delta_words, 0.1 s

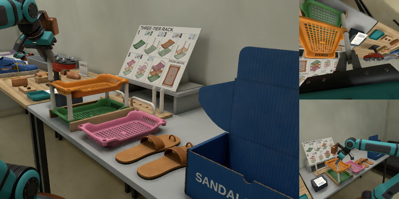R -390 166 1080, 13 80 59, -97 -1 23, 16. Base. Camera 1195, 0 29 96, 100 -1 0

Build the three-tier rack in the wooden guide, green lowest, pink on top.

R down 10 close 16 B500500500
